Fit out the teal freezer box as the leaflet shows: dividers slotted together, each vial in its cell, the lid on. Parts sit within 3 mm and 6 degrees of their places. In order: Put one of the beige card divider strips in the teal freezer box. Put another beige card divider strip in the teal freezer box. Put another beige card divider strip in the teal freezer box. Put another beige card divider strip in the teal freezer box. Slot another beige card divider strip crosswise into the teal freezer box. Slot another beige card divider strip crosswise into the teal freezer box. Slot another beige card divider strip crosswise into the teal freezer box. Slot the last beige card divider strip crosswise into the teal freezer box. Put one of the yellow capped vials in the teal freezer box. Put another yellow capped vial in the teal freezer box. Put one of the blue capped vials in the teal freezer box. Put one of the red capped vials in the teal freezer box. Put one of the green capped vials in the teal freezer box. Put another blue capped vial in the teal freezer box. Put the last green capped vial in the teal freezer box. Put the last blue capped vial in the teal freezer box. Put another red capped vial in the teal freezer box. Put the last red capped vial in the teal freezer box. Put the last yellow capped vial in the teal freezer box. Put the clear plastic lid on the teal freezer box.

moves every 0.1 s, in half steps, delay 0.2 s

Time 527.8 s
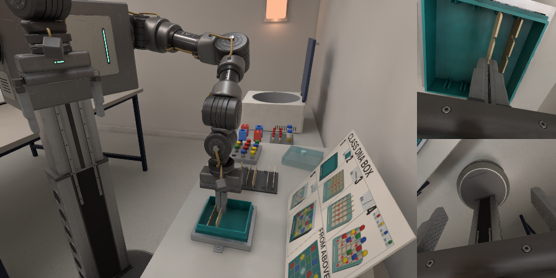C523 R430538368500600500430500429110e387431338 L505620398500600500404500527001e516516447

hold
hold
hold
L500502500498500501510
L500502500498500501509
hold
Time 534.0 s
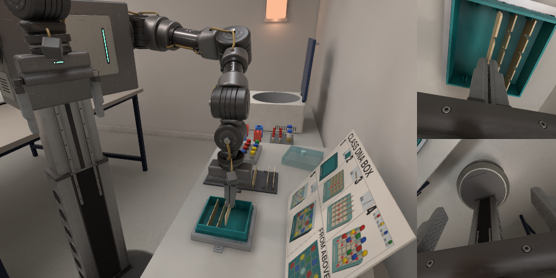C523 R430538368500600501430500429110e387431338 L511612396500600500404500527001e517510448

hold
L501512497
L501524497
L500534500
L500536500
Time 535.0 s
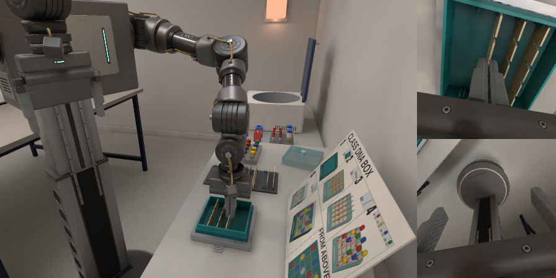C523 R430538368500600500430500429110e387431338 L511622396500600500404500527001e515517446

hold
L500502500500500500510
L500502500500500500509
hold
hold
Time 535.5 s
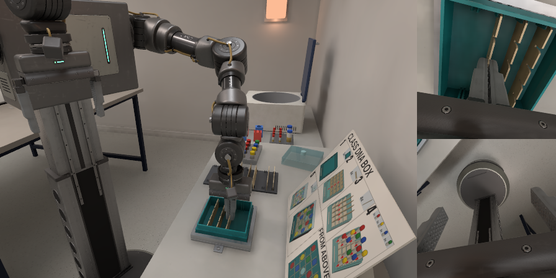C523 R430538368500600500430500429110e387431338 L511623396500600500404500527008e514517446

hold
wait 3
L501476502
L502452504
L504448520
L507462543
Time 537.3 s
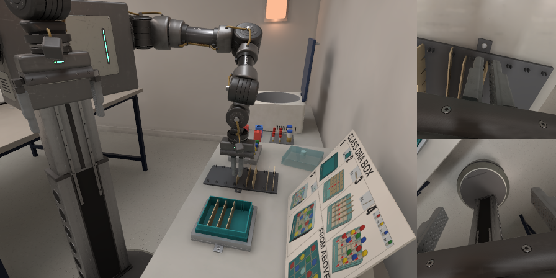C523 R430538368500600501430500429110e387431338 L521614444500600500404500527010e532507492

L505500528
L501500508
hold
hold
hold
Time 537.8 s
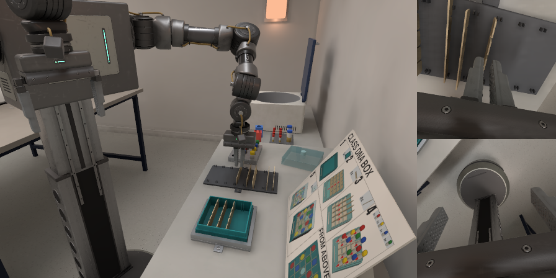C523 R430538368500600500430500429110e387431338 L524615458500600500404500527010e532506506

L503516512
L506532519
L505542517
L502538506
L500526500
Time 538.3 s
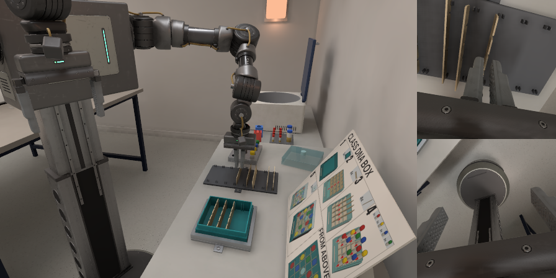C523 R430538368500600500430500429110e387431338 L525619461500600500404500527010e532510507

L499508498
hold
L498498501500498500490
hold
hold
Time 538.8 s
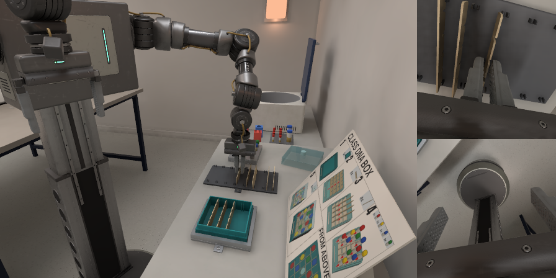C523 R430538368500600500430500429110e387431338 L525623461500600500404500527010e531512506

hold
hold
hold
L500468500e503474503
L501438497
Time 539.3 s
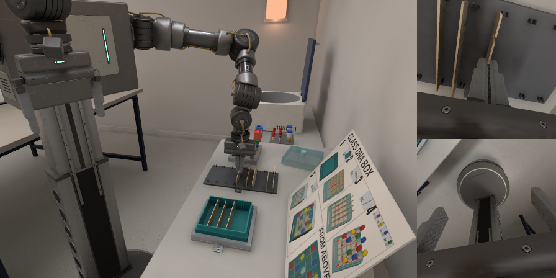C523 R430538368500600500430500429110e387431338 L525623461500600500404500526001e531512506

L500426489
L495436472
L490462430
L487490386
L484506359
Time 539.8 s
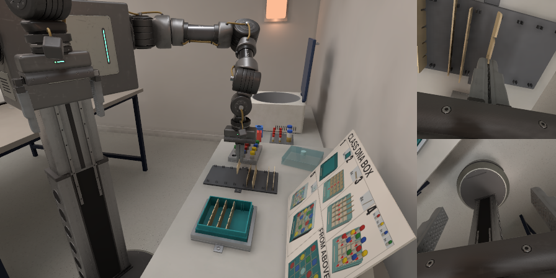C523 R430537368500600500430500429110e387431338 L525609457500600500404500526001e532503507

L485508355500502500500
L483508355e473510364
L480508359
L481506363
L483506366
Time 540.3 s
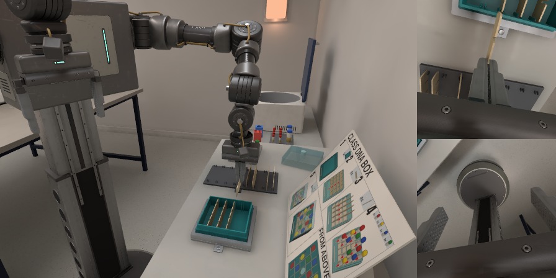C523 R430538368500600500430500429110e387431338 L520610418500600500404500527001e528506468

L488504394
L491502426
L498500464
L500500489
hold
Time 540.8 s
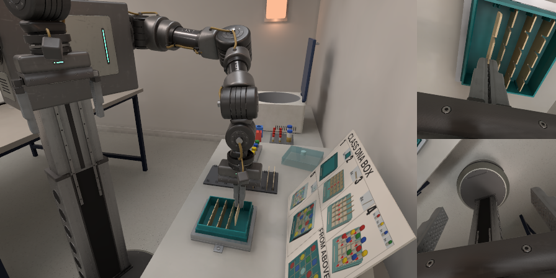C523 R430538367500600501430500429110e387431338 L517611394500600500404500527001e517509448

hold
hold
L501512497
L500524500
L501534502
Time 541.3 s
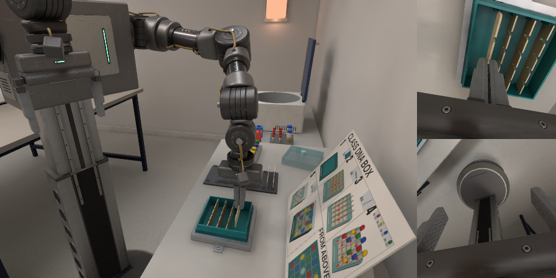C523 R430538368500600500430500429110e387431338 L517612394500600500404500527001e517510446

L501534502
L500538500
L500536500
L498524501
L500508500
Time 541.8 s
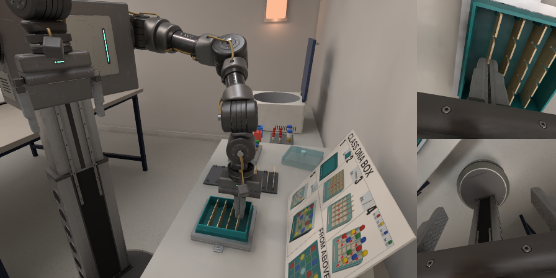C523 R430538368500600500430500429110e387431338 L518621394500600500404500527001e514515445

hold
hold
hold
L500504500500500500510
L500504500500500500509
hold
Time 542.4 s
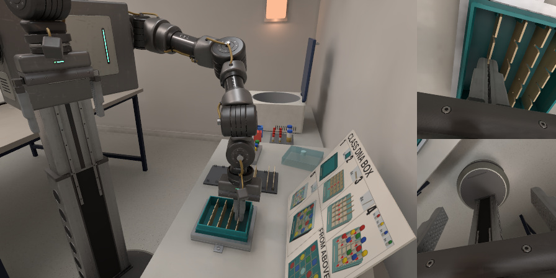C523 R430538368500600500430500429110e387431338 L518622394500600500404500527001e514517444

hold
hold
hold
hold
hold
L500474500
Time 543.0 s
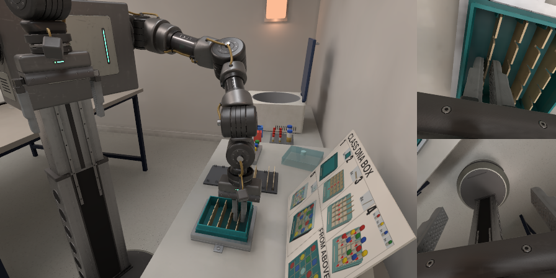C523 R430538368500600500430500429110e387431338 L517623394500600500404500527010e513518444

L502452504
L505446517
L509464542
L520480578
L529496609
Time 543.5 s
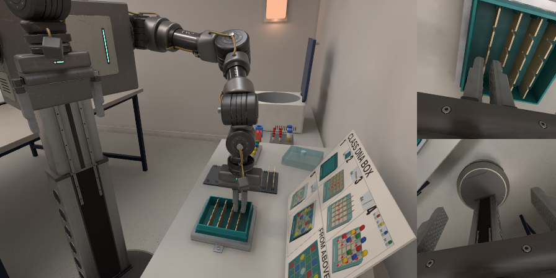C523 R430538368500600501430500429110e387431338 L518614398500600500404501527010e518511450

L533504625
L532506628
L533504629e535486613
L531504626
L530504622
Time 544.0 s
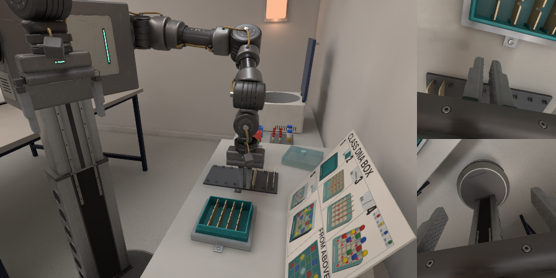C523 R430538368500600500430500429110e387431338 L526614425500600499404501527010e528508472

L530504618
L523504592
L516502563
L507500527
L503500507
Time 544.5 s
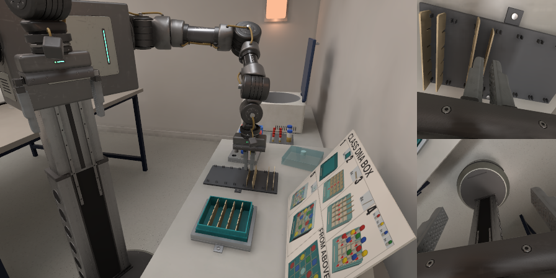C523 R430537368500600500430500429110e387431338 L532615453500600499404500527010e532506499

hold
hold
hold
L503516512
L504532520e495530515
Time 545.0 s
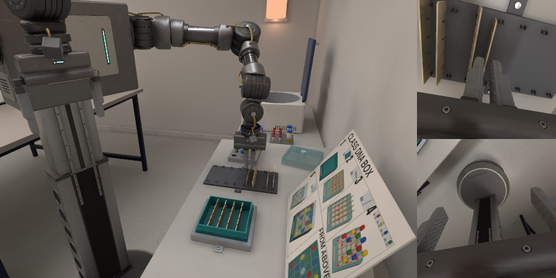C523 R430538368500600501430500429110e387431338 L533615455500600500404500527010e532506503

L503540516e495536513
L502538506
L500524500500500500500
hold
L499500498
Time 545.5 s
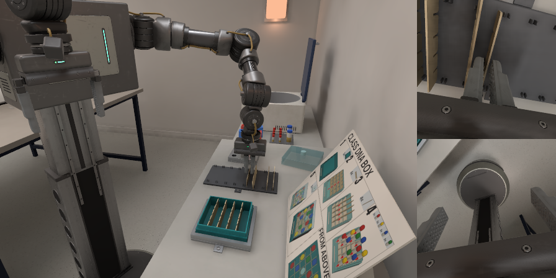C523 R430538368500600500430500429110e387431338 L534623458500600500404500527010e531512504

L499500498500500500490
hold
hold
hold
hold
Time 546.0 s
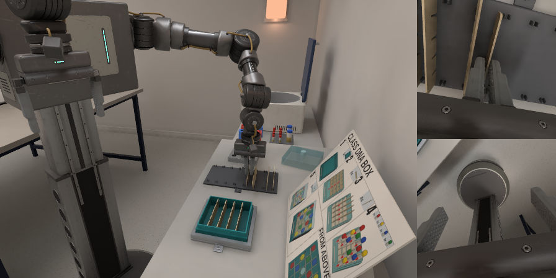C523 R430538368500600500430500429110e387431338 L534623458500600500404500527002e531512503

hold
L500470500
L500440500
L498424494
L492434486500496500500
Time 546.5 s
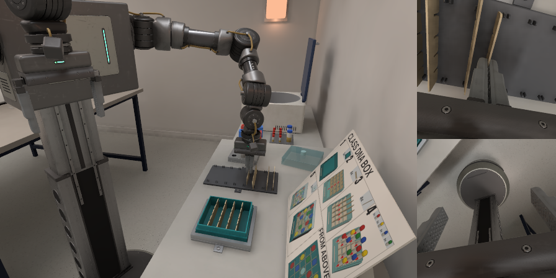C523 R430538368500600500430500429110e387431338 L534619458500600500404500527001e532511504

L484460461500476500500
L475486435500454500500
L464504413501440502500
L459506398501434502500
L457504392500432500500
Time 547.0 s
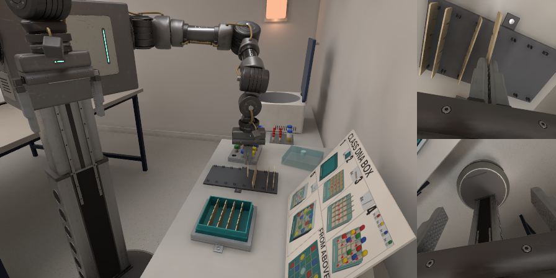C523 R430538368500600500430500429110e387431338 L529609446500600500400500500001e532506497

L455504393500432500500e483522397
L455504393500430500500e477518393
L456506390500428500500
L457506392500430500500
L456504390500430500500
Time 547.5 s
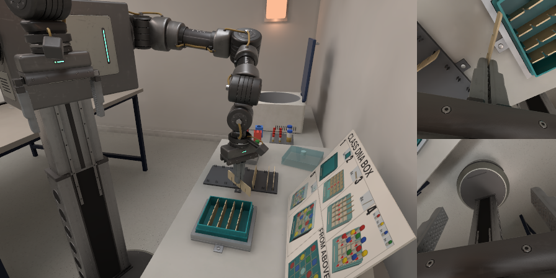C523 R430538368500600500430500429110e387431338 L519610421500600500415500447001e529511476

L455506393500430500500
L458504396499432498500
L464504415499444498500
L475502441499460498500
L488502470500480500500
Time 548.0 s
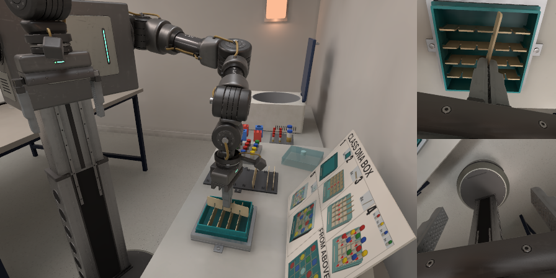C523 R430538368500600500430500429110e387431338 L508611394500600500460500408001e517518450

L496500491
hold
hold
hold
L502512499
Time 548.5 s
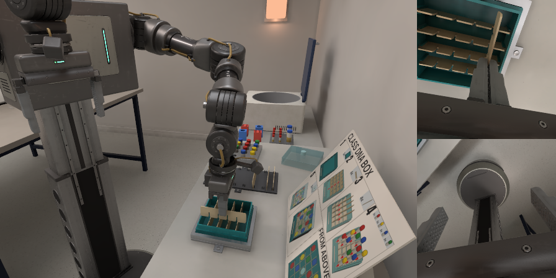C523 R430538368500600500430500429110e387431338 L506612388500600500473500404001e512519443

L502524499
L500534500
L502536499
L501540502
L500536500
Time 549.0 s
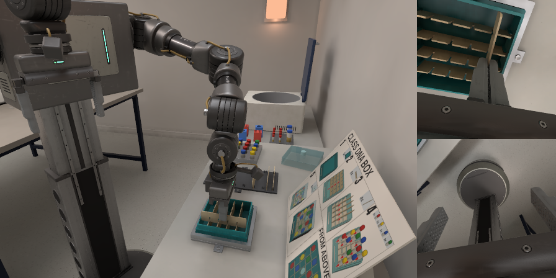C523 R430538368500600500430500429110e387431338 L506618388500600500472500404001e510523442

L500522500
hold
hold
hold
L500504500499500498510
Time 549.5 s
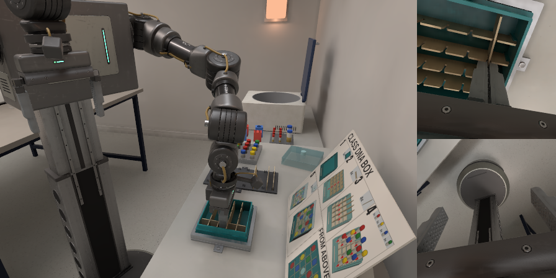C523 R430538368500600500430500429110e387431338 L506622388499600500472500404001e509526441

L500504500499500498509
hold
hold
hold
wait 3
L500474500
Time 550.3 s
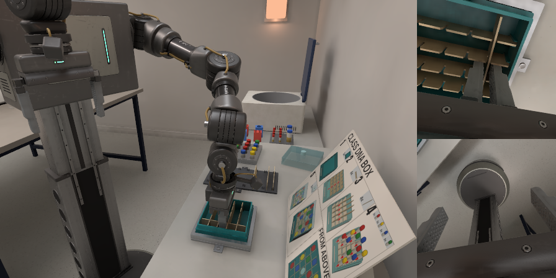C523 R430538368500600500430500429110e387431338 L506623388500600500472500404010e509526442

L501450502
L504446509500506500500
L509462522501514502500
L523480549501532502500
L537494571500550500500
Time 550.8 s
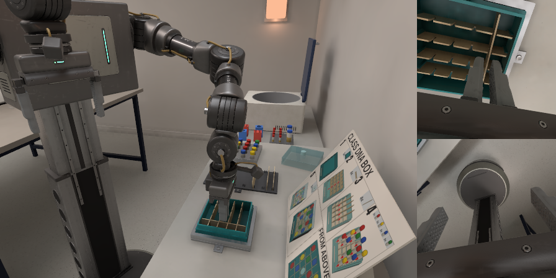C523 R430538368500600501430500429110e387431338 L506614389500600500470500405010e512521443

L546502589500562500500
L546504594500564500500e546476578
L547504595500566500500
L546502594500566500500
L546502594501566502500
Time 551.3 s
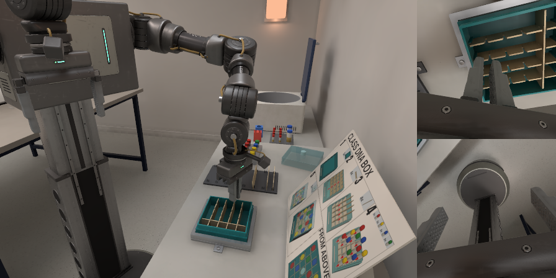C523 R430538368500600500430500429110e387431338 L516613409500600500429500429010e523516460

L545502592500566500500
L547504595500568500500
L548504593500566500500
L548502593500566500500
L544502590500564500500
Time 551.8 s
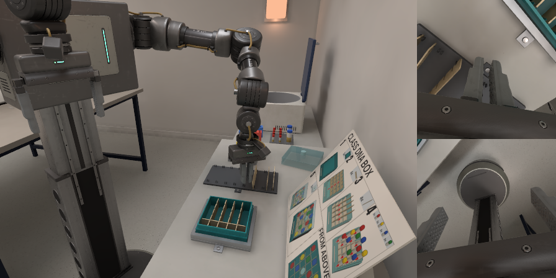C523 R430538368500600501430500429110e387431338 L528614433500600499402500481010e530511481

L535502572502552499500e505478554
L526500552502538499500
L513500525500520500500
L506500508500508500500
hold
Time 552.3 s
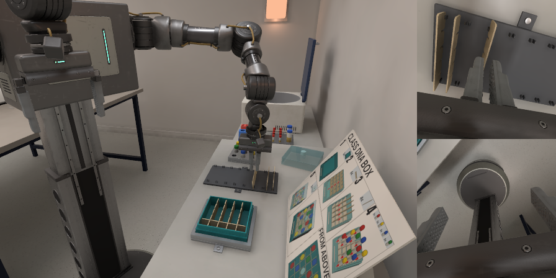C523 R430538368500600500430500429110e387432338 L537615451500600500403500526010e532506497

hold
hold
L502516510
L503532518
L503540516
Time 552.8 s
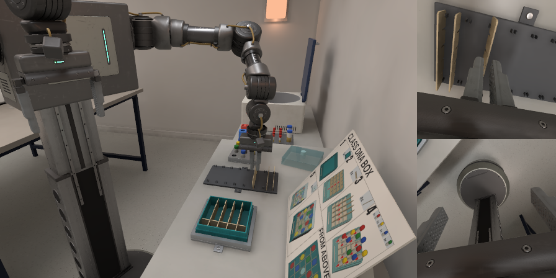C523 R430538368500600500430500429110e387432338 L538615452500600500404500527010e532506498

L501538508
L501526502
hold
hold
L499498498500500500490
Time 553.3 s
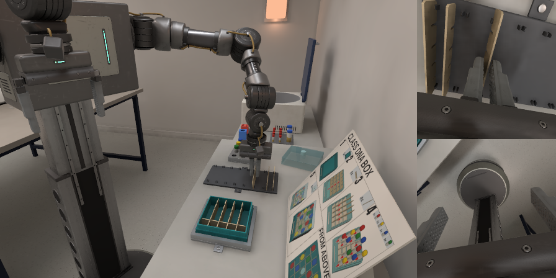C523 R430538368500600500430500429110e387432338 L538623454500600500404500527010e532511499

hold
hold
hold
hold
hold
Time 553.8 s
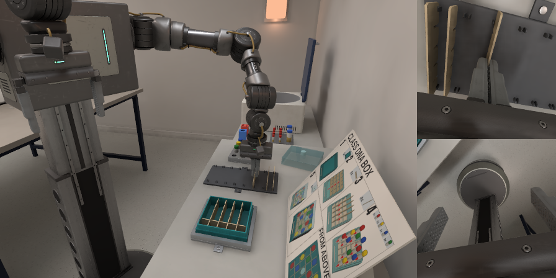C523 R430538368500600500430500429110e387432338 L539623454500600500404500527001e532511498

L496470502
L496440500
L493424494
L492432486500496500500
L483458466500476500500
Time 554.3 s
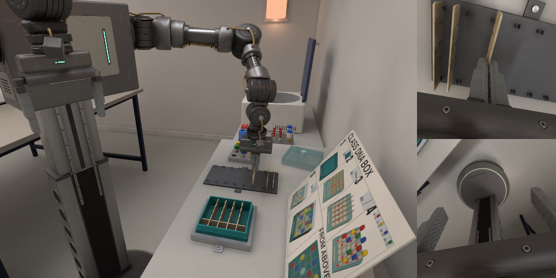C523 R430538368500600500430500429110e387432338 L538616454500600500404500527001e532508500

L473486446500454500500
L462504425501440502500
L457506414501434502500e494516418
L452506407500432500500
L451504410500432500500
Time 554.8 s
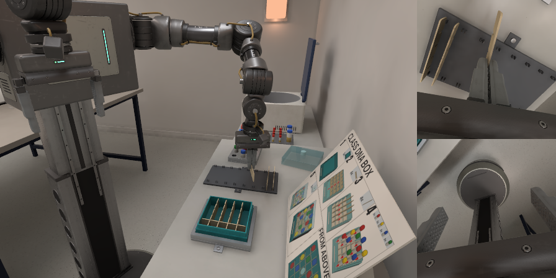C523 R430538368500600500430500429110e387432338 L532609441500600500400500494001e532505494

L451504410500430500500
L452504407500430500500
L452506407500430500500
L452506407500430500500
L452504407499430498500
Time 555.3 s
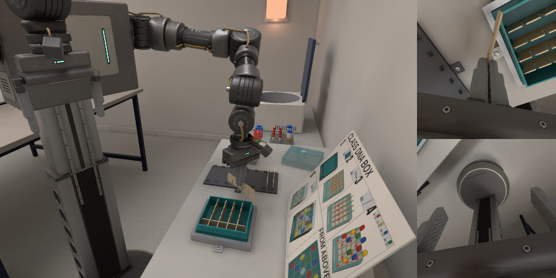C523 R430538368500600500430500429110e387431338 L520610418500600500422500438001e528510472

L454504411499434498500
L463502427500446500500
L472502449500460500500
L485502474500478500500
L496500491
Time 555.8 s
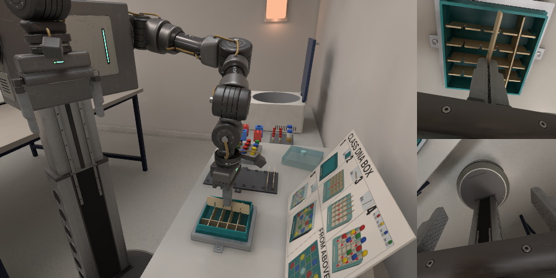C523 R430538368500600500430500429110e387431338 L509611396500600500466500406001e518517452

L502500499498498501500
hold
hold
L498510501
L500524500
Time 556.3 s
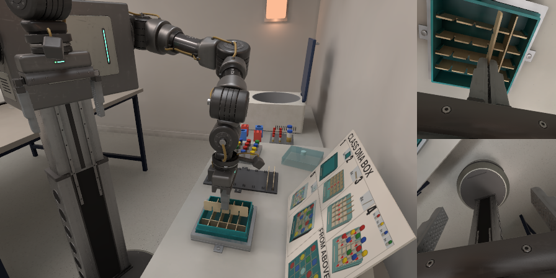C523 R430538368500600500430500429110e387431338 L508612394499600500473499404001e516518449

L500534500
L500538500
L500538500
L498536501
L500522500
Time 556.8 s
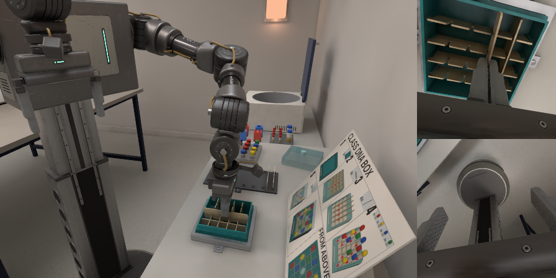C523 R430538368500600500430500429110e387431338 L507619394499600500473500404001e515522448

hold
hold
hold
L501502502499498498510
L501502502501498497509
L500502500502500499500
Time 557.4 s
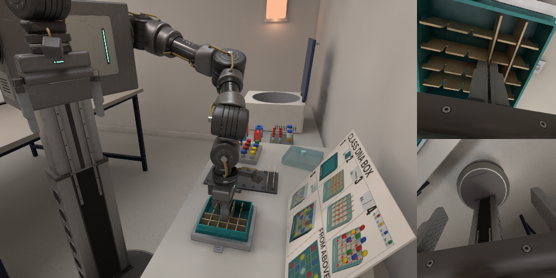C523 R430538368500600500430500429110e387431338 L507622394499600500473499404001e513525447

hold
L500500500
hold
hold
L500474500
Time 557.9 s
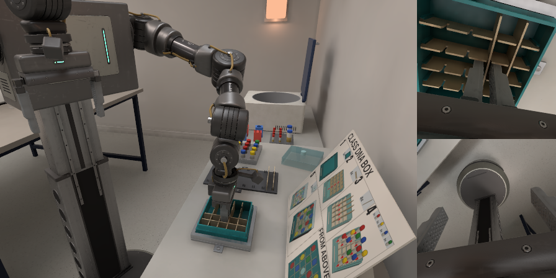C523 R430538368500600501430500429110e387431338 L507623394500600500473500404010e513525447

L501452502
L507448506498506501500
L515462520500516500500e523462519
L530480541500534500500e530468535
L548492562500550500500
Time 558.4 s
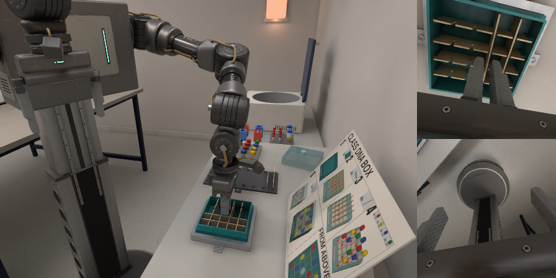C523 R430538368500600501430500429110e387431338 L509614395500600500469500405010e517519450

L559502577500560500500
L562504580500564500500
L563504582500566500500
L563502582500568500500
L560502581500568500500
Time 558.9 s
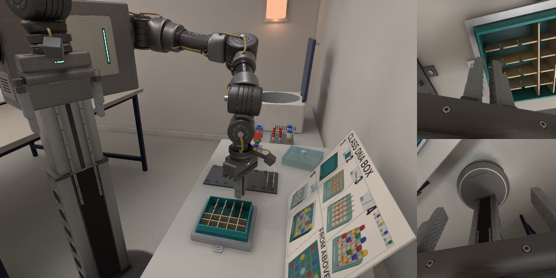C523 R430538368500600500430500429110e387431338 L523614414500600500426500433010e526513466

L561502583500566500500
L563502582500566500500
L563502582500566500500
L562502580500566500500
L559502577502564499500
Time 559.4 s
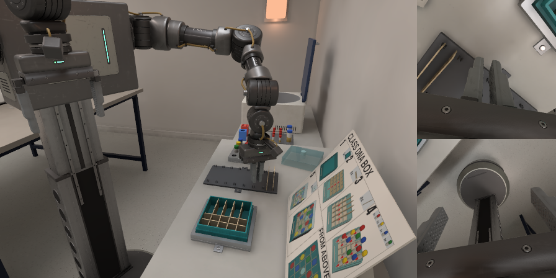C523 R430538368500600501430500429110e387431338 L537614433500600500402500481010e530509481

L549502564500554500500
L535500546500540500500e503498533
L519502525
L506500508500508500500
L500500500
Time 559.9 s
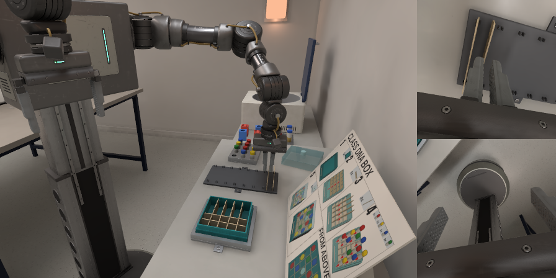C523 R430538368500600500430500429110e387431338 L550615450500600500404500527010e532506494

hold
hold
hold
L502516510
L505532517
